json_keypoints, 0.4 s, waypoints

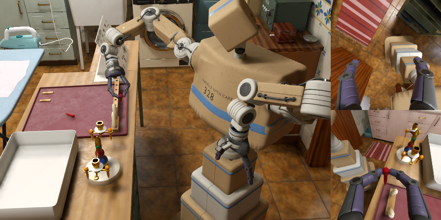R 296 -432 1020, 26 77 -58, 94 -33 -1, 12, tips 0 -15 145, 0 14 146. L 260 227 1041, 0 0 -100, 0 -100 0, 126, tips 0 75 146, 0 -74 147. Base. Camera 957 760 1894, -50 -64 -58, -79 62 -1
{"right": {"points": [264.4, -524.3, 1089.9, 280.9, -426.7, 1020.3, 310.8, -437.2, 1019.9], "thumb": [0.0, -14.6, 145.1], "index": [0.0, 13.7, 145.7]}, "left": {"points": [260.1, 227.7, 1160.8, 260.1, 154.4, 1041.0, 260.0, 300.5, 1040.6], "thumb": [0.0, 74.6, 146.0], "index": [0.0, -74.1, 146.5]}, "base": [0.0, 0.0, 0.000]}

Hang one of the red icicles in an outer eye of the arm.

{"right": {"points": [369.9, -499.9, 1050.6, 410.1, -390.4, 1020.8, 428.2, -398.9, 1020.7], "thumb": [0.0, -5.5, 141.6], "index": [0.0, -0.1, 140.2]}, "left": {"points": [260.4, 227.5, 1160.7, 260.5, 154.3, 1040.8, 260.3, 300.4, 1040.6]}, "base": [0.1, 0.2, 0.000]}
